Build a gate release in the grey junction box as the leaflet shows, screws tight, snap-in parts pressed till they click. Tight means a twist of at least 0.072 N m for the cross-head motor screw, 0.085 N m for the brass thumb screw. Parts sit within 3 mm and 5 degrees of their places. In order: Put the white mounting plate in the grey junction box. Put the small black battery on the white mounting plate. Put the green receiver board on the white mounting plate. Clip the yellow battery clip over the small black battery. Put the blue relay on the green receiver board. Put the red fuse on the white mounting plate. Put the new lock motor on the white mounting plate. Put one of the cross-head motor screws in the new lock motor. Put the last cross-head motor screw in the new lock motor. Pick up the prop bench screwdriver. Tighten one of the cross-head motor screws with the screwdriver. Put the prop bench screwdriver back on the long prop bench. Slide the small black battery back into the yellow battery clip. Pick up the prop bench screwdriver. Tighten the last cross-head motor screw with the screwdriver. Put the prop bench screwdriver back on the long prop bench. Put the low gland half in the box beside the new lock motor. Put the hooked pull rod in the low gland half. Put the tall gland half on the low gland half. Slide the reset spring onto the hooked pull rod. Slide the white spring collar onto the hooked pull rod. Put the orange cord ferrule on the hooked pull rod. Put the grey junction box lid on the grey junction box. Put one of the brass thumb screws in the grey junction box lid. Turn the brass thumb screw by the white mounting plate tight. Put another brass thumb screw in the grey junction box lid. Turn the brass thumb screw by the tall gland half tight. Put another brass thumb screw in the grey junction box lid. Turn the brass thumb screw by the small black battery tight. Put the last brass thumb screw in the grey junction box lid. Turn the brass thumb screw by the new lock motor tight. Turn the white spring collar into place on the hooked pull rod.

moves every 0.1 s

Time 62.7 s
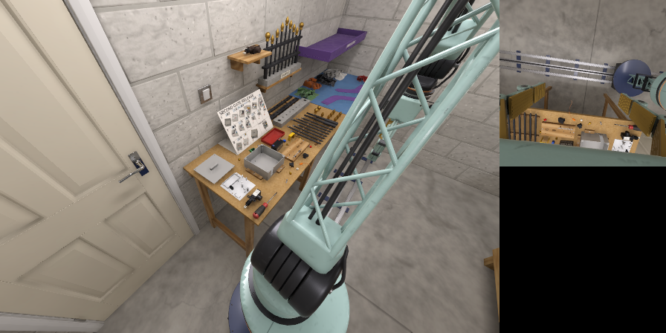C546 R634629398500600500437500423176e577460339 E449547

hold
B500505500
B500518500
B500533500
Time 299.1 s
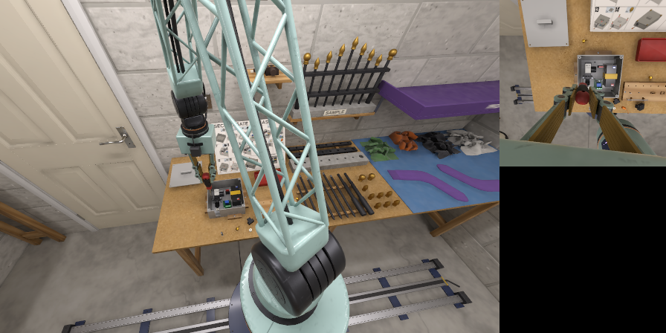C546 R450653377499600495600501502030e476459344 E449547

R500503500500512500500
R500503500500525500500
R500503500500529500500
R500502500500526500500
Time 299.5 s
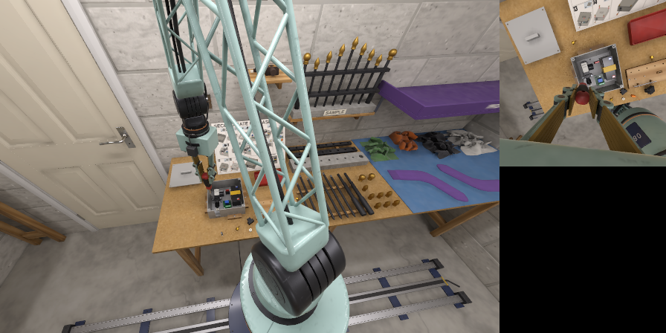C546 R450653377498600496595501468030e477459345 E449547

R500502500500516500500
R500502500500506500500
hold
hold
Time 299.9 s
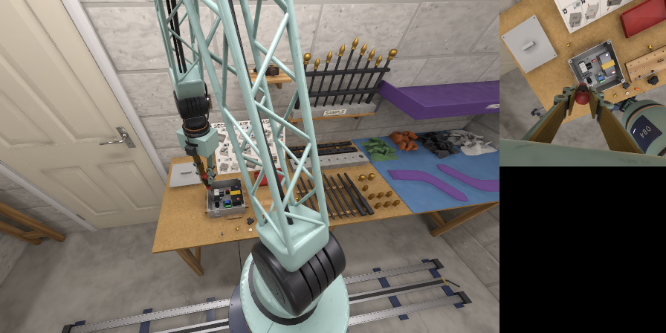C546 R450653377497600496591501459030e477458344 E449547

R500502499500512500500
R500502499500524500500
R499502500500528500500
R499502501500526499500
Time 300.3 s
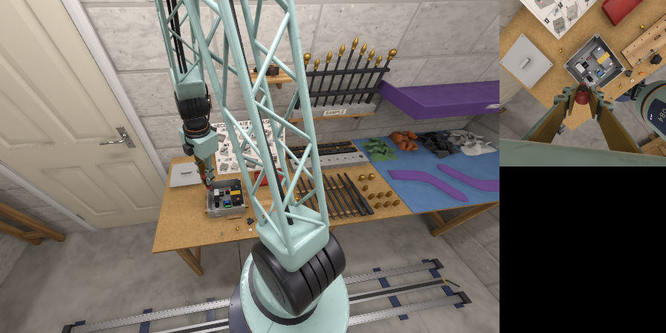C546 R450653377496600498572501431030e477458344 E449547

R499502500500516500500
R500501499499506500500
R500500500499501500500
hold
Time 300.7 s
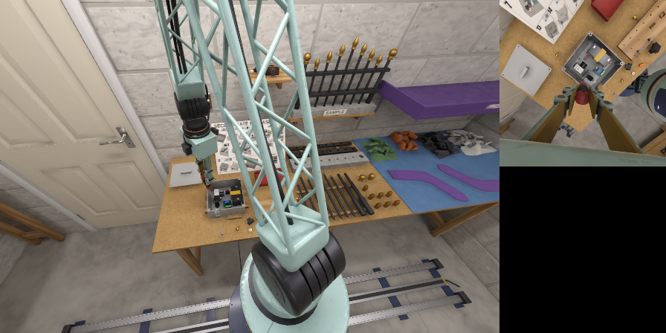C546 R450653377496600498565501424030e477458344 E449547

R500500499500499500500
R500501500500496500500
R500500500500493500500
R500496500
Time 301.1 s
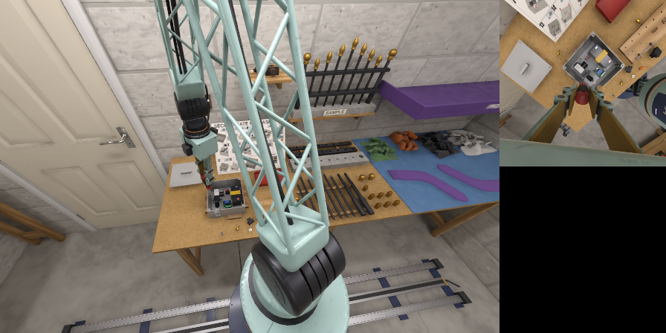C546 R450653377496600498570501429030e477458344 E449547

R500492500
R500493500
R500498500500499500500
R500500501500497500500
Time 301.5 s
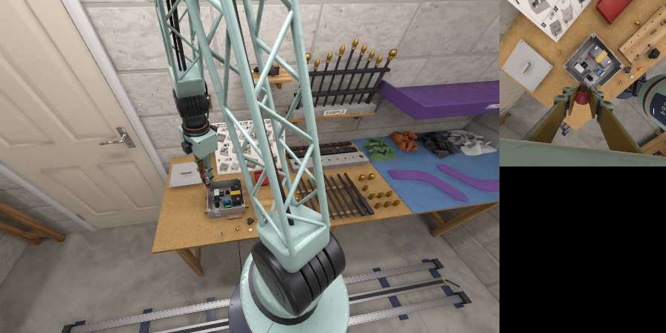C546 R450651377496600498571501430030e479457342 E449547

R500500501500497500500
R500499500500498500500
hold
hold
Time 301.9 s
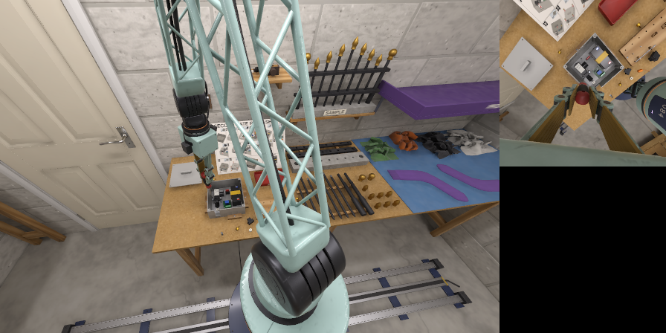C546 R450651377496600498573501432030e479457342 E449547

hold
hold
R500501500
hold
hold
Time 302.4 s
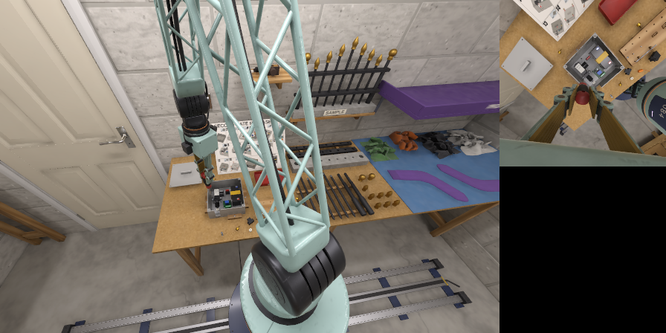C546 R450651377496600498573501432030e478457342 E449547

R500501500
R500504500
R500505500
R500505500
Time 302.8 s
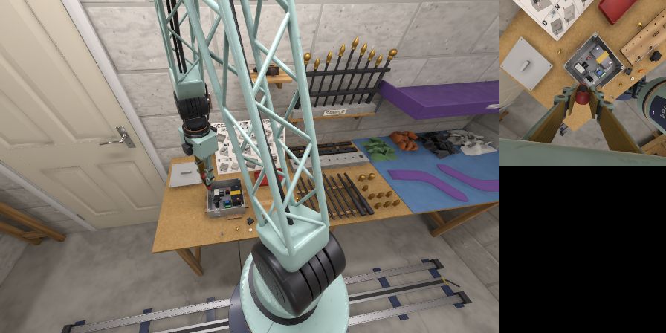C546 R450653377496600498573501432030e478458344 E449547

hold
hold
R500496500
R500493500
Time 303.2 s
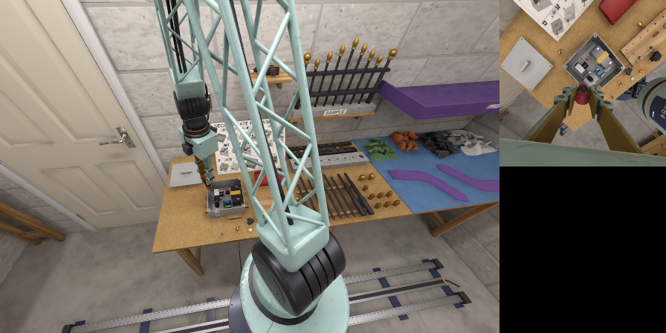C546 R450652377496600498573501432030e478458343 E449547

R501494500
hold
R500502501
R500504501
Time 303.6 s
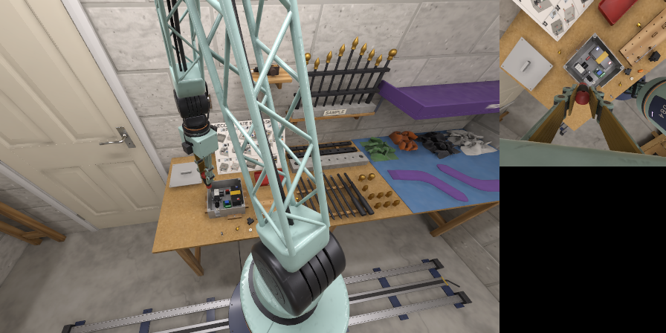C546 R450652378496600498573501432030e478457343 E449547

R500505501
R500504500
R500502499
hold
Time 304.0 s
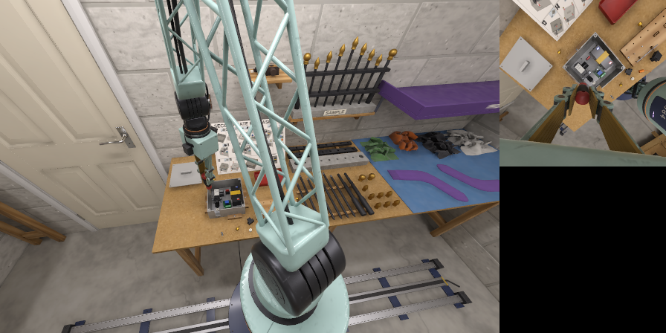C546 R450653378496600498573501432030e477458344 E449547

hold
hold
R500496500
R500493500
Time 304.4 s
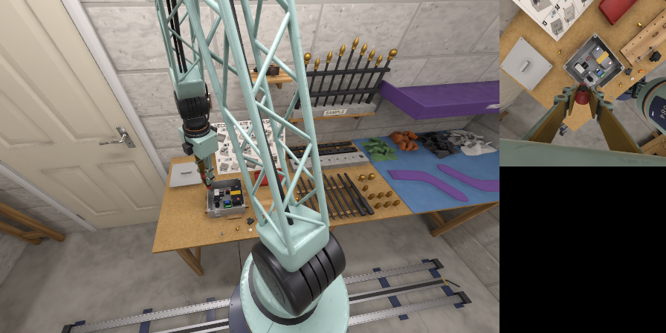C546 R450652377496600498573501432030e478458344 E449547

R500494499
R498498498
R498502498
R499504499
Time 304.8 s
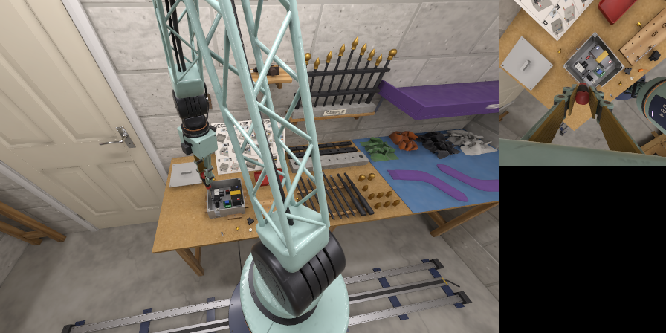C546 R450652377496600498573501432030e478457342 E449547

R500505501
R500504500
R500502500
hold
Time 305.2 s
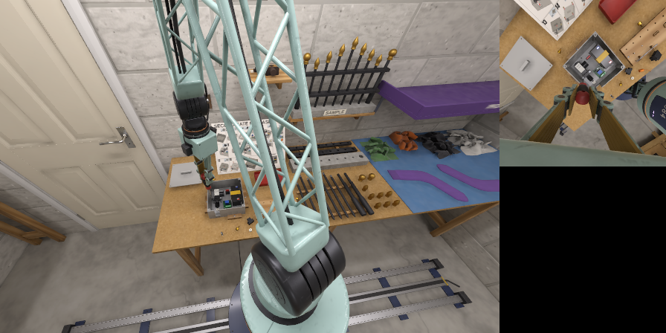C546 R450653377496600498573501432030e477458344 E449547

hold
R500502500500513500500
R500502500500526500500
R500502500500530500500
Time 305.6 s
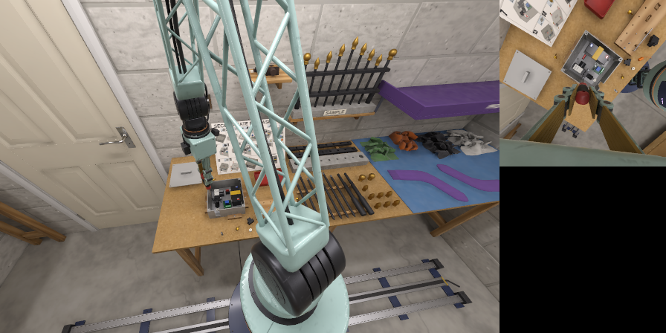C546 R450653377496600498558501419030e477458343 E449547

R499502501500530500500
R499502501500530500500
R500502501500528500500
R500502500500518500500
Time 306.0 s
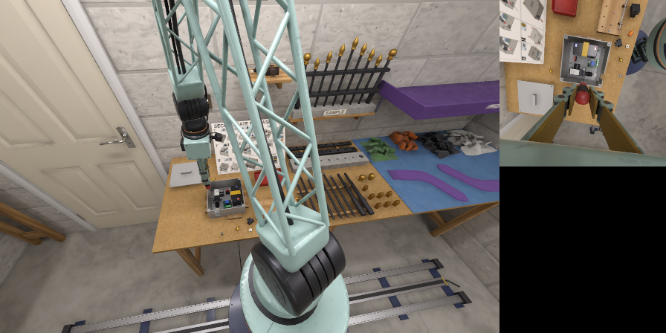C546 R449653378496600500518501402030e477458343 E449547

hold
R500502500500501500500
hold
R501502500500502500500
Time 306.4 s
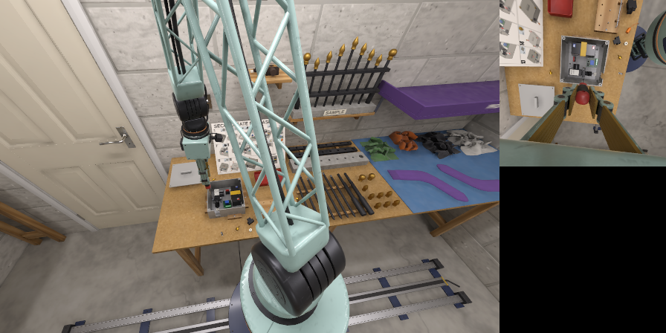C546 R449653378496600500512501401030e477458343 E449547

R501502500500513500500
R501502500500525500500
R500502500500530500500
R500502500500530500500
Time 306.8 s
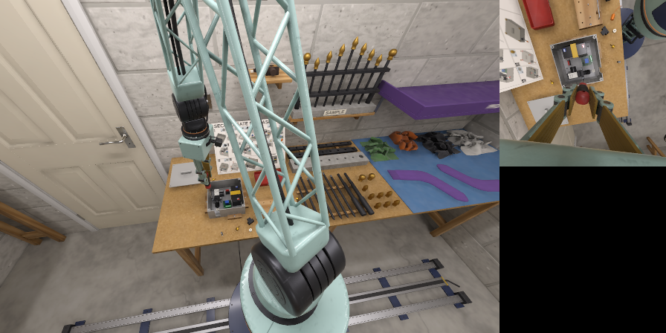C546 R449653378496600502475501403030e477458342 E449547

R500502501500530500500
R500502501500528500500
R500502500500518500500
hold
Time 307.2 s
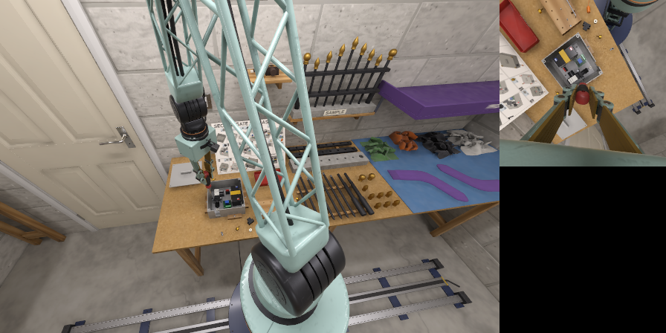C546 R449653378497600503446501416030e476458342 E449547

hold
R500502500
R500501500500502500500
R500500500500513500500
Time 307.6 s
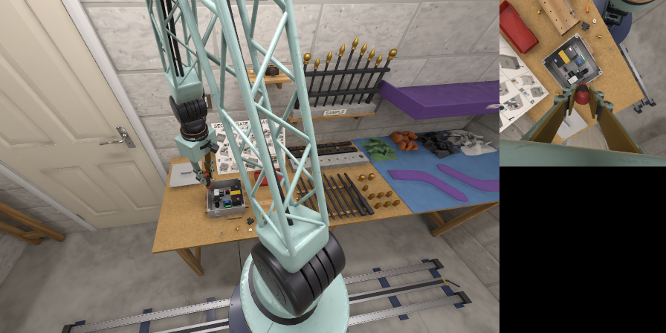C546 R449653378497600504442501418030e476458342 E449547

R500501501500525500500
R500501500499530500500
R501500501499530500500
R501500500500530500500
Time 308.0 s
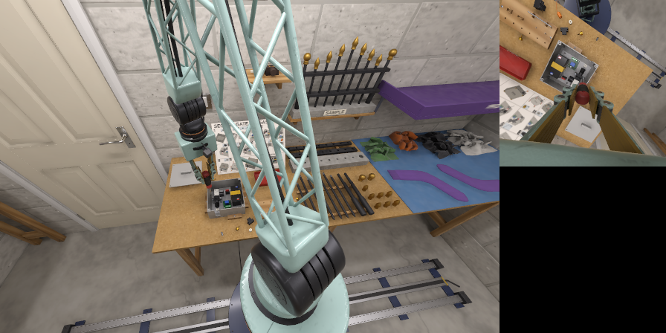C546 R450653378499600504415501447030e475458342 E449547

R501501500500527500500
R501501500500517500500
hold
R500500500
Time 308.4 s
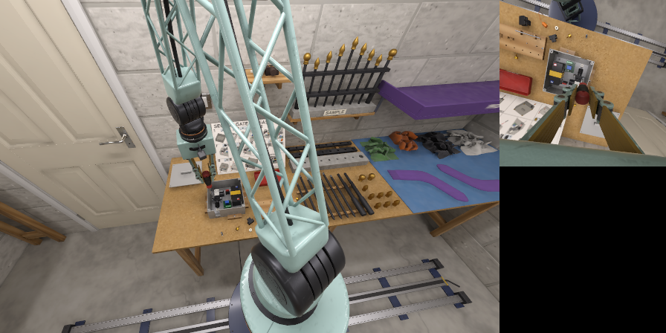C546 R450653378499600504404501471030e475458342 E449547

hold
hold
R500500500500496500500
R500500500500493500500
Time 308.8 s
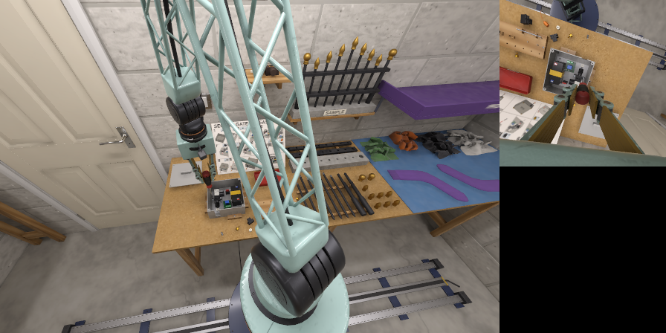C546 R450653378499600504406501467030e475458342 E449547

R499496500500495500500
R500492500
R500493499
R500498500500497500500
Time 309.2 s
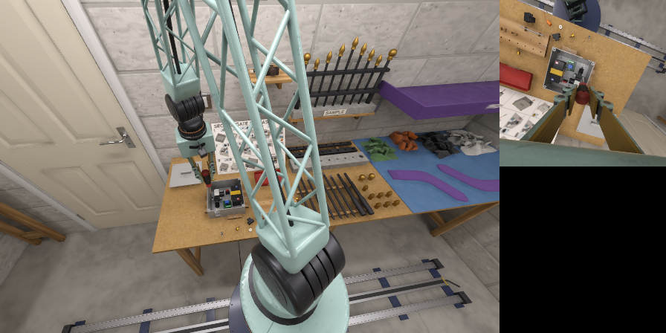C546 R450651378499600504407501464030e476457340 E449547

R500500500500485500500
R500500500500473500500
R499500500500468500500
R499500499500468500500
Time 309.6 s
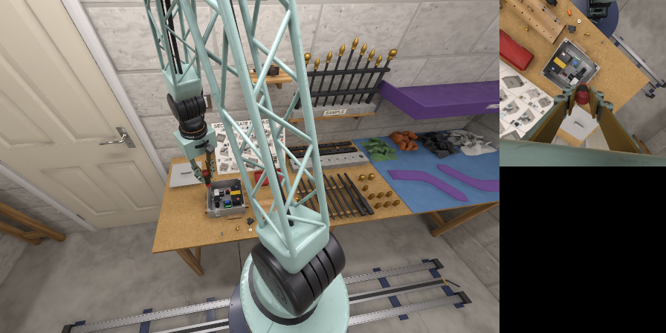C546 R450651378498600504424501435030e477457340 E449547

R500499499500468500500
R500499499500467500500
R499500499500467500500
R499500499500466500500
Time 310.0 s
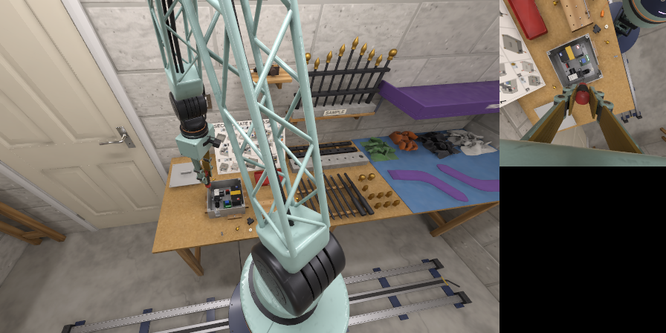C546 R449651378496600502471501404030e478456340 E449547

R500500499500466500500
R501500500500466500500
R500500500500465500500
R500500499500465500500
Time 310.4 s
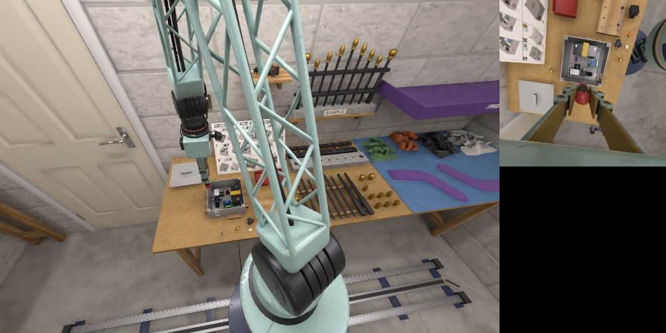C546 R449651377496600500518501402030e478457341 E449547

R500500499500476500500
hold
hold
R500500500500500500500
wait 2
